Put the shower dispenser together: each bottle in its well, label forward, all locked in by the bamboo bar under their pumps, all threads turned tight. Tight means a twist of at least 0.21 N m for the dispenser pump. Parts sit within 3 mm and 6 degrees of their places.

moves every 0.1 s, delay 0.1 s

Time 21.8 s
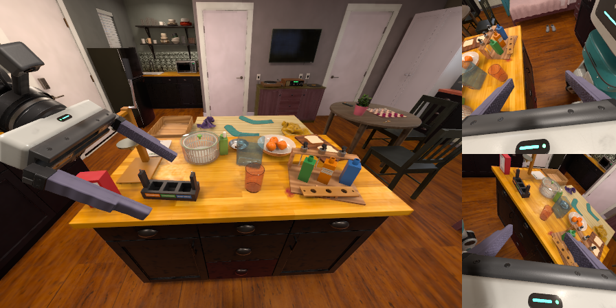C534 R579542282449559563561474575128e631568209 L468551301575566503501503400128e373552259 E500535

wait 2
R500500501
R500500502500499500500
R499501504e501499505
R499501505500498499500e502499508
R499501506500497498500e502498509
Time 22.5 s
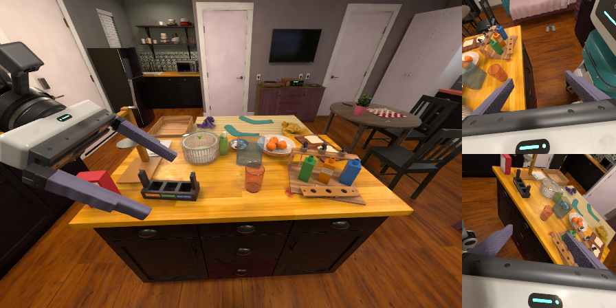C534 R579542283448559562560474575128e632568211 L468551301575566503501503400128e373552260 E500535

R499501507500497498500e502498509
R499502508500497498500e502497510
R499502510499497498500e503497511
R499503512499497498500e503495512
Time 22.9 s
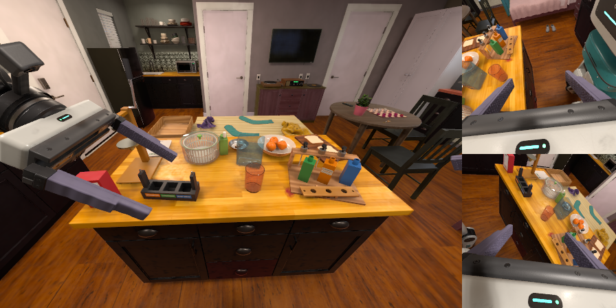C534 R578542286447561559556472578128e633566215 L468551301575566503501503400128e373552259 E500535

R499504512499496497500e503495513
R499504513499496496500e503494515
R499504514499496495500e503492515
R500506515499496494500e503491514
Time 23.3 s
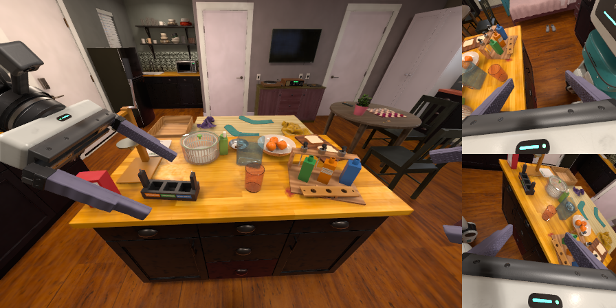C534 R578544292447565555549471582128e634563221 L468551301575566503501503400128e373552259 E500535

R501507515499496494500e503490513
R502508516498497493500e503489514
R504508516498498492500e503487513
R506509516498498492500e502486512
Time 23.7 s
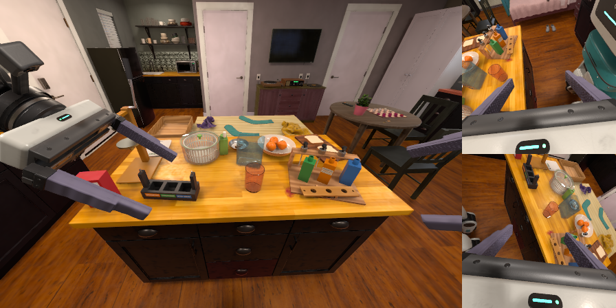C534 R578547299451571550542469585128e636558227 L468551301575566503501503400128e373552259 E500535

R508511516497498491500e503486509
R511511516497499490500e502483510
R514512515497500490500e502483506
R518512514497501489500e502484504
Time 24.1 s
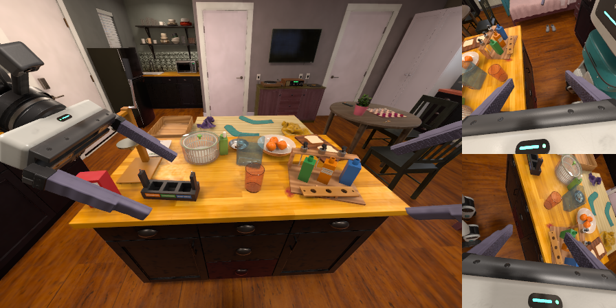C534 R582552306461580545535467588128e637551230 L468551301575566503501503400128e373552259 E500535

R522513512497502489500e501486504
R525513511496502489500e502485500
R529514509495503489500e502484499
R532513506495504488500e502485498
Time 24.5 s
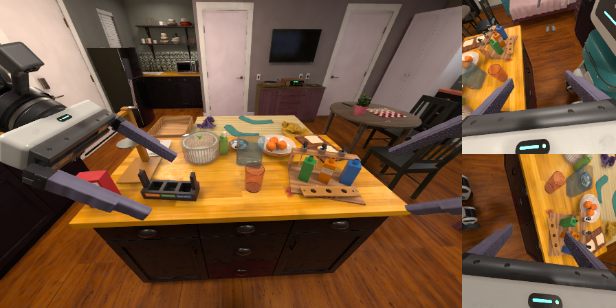C534 R592558311475588541531467589128e637544231 L468551301575566503501503400128e373552259 E500535

R535513503495505489500e502487494
R538513500495505489500e501487490
R540514497495505489500e501487490
R541513494494506490500e500488490
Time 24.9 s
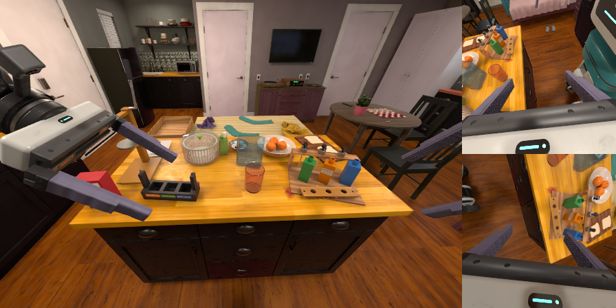C534 R608564312493593535532469589128e638539228 L468551301575566503501503400128e373552259 E500535

R542513491494507491500e500484486
R543513488494507492500e500485484
R542512485494507493500e500499488 Le501500500
R540512482494507494500e501503490
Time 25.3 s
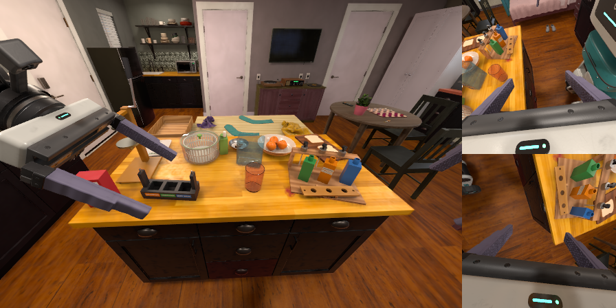C534 R627569308508596527537472589128e638533222 L468550301575566502501503400128e373552260 E500535

R538514480494506494500e501502488
R536515479494506495500e500501487
R533515478494506496500e500502488
R530515478493506496500e499501490
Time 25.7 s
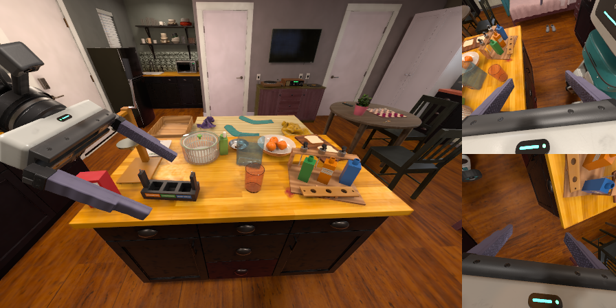C534 R643575299517597517543477587128e638535216 L468551301575566503501503400128e373552259 E500535

R527513478494506497500e499500489
R524513478495505498500e499502489
R521512480495504498500e500505491
R518512481495504498500e499503492
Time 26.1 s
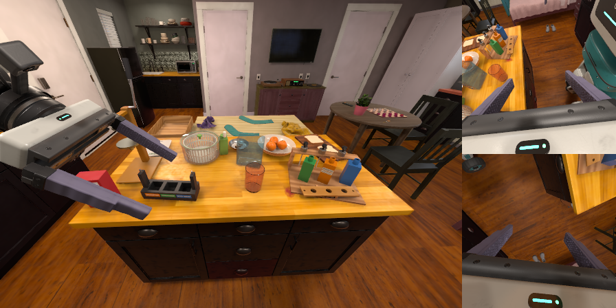C534 R655581290522597508549482585128e637535212 L468551301575566502501503400128e373552259 E500535

R514511483496504499500e499502492
R512510485497503500500e499503493
R509508489497502500500e500504496
R507506491e500504498
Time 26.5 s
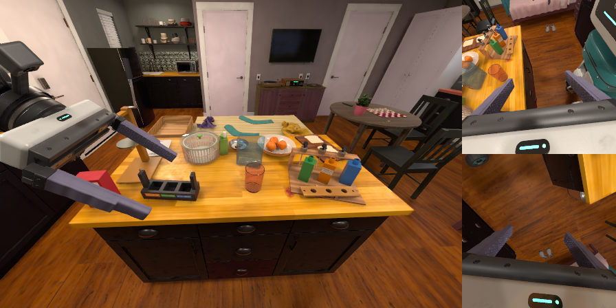C534 R661585283523597501554486583128e637536209 L468551301575566502501503400128e373552260 E500535

R505504494498501500500
R503503495
hold
hold
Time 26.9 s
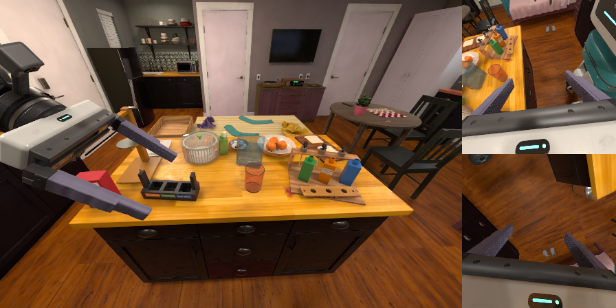C534 R663587280523597498555488583128e637537208 L468551301575566502501503400128e373552259 E500535

hold
B500500502
B500500509
B500500521
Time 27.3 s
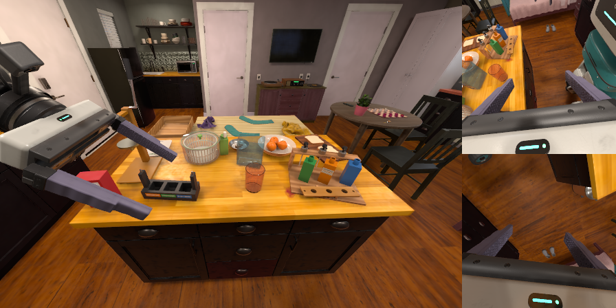C534 R662587280523597498555488583128e637537209 L468551301575566502501503400128e373552260 E500535

R500500501 L499500500 B500500534
R499500502 B500500545
B500500555
B500500563
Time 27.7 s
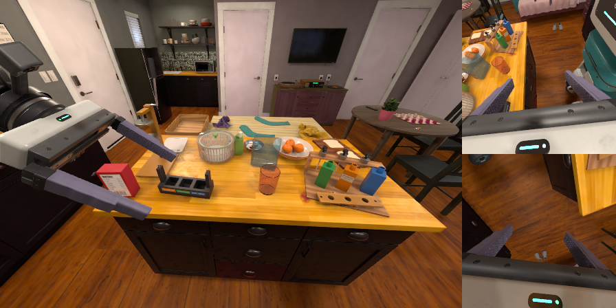C534 R662587281523597498554488583128e637537209 L468551301575566503501503400128e373552259 E500535

L499500500 B500500570
R500499500 B500500574
B500500576
R500500501 B500500576
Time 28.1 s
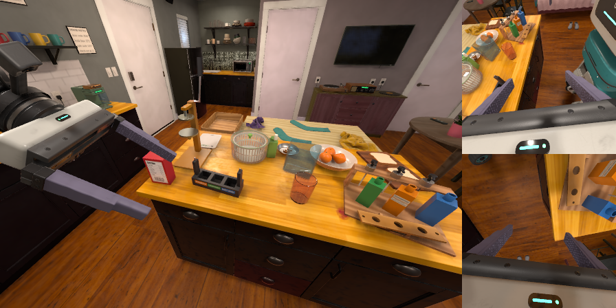C534 R662587281523597498555489583128e637537209 L468551301575566503501503400128e373552259 E500535

B500500574
B500500570
R500500499 B500500564
B500500556
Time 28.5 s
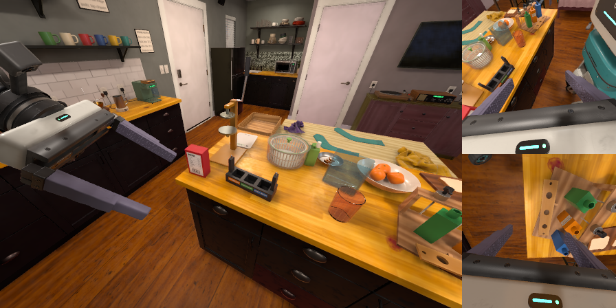C534 R662587281523597498555489583128e637537209 L468551301575566503501503400128e373552259 E500535

R500500499 B500500546
B500500535
R501500499 L501500500 B500500523
R501500499 B500500510
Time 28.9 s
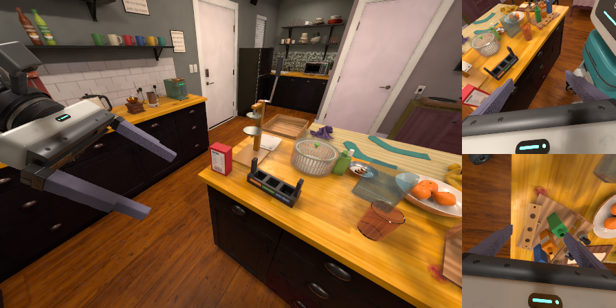C534 R662587281523597498555489583128e637537209 L468551301575566503501503400128e373552259 E500535

R501500498 L502500500 B507500497
B521500485
B537499476
B548499470
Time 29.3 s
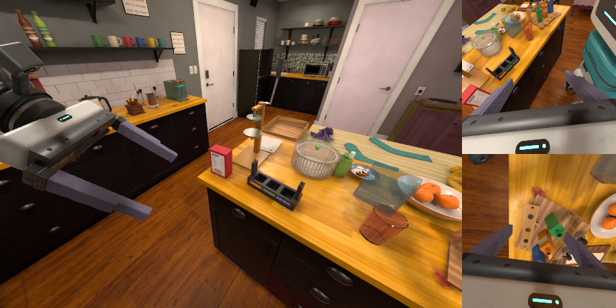C534 R663587280523597499555488583128e637537209 L468551302575566503501503400128e373552260 E500535

B551499468
B546499471
B534499478
B517499489
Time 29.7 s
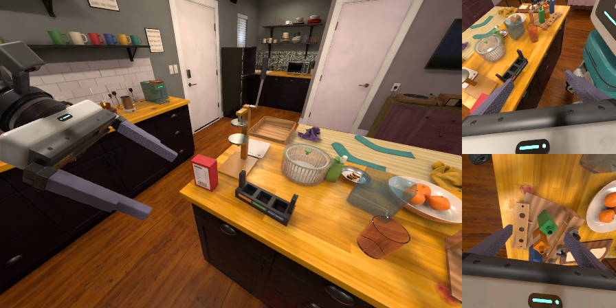C534 R662587280523597498554489583128e637537208 L468551301575566502501502400128e373552259 E500535

hold
hold
hold
hold
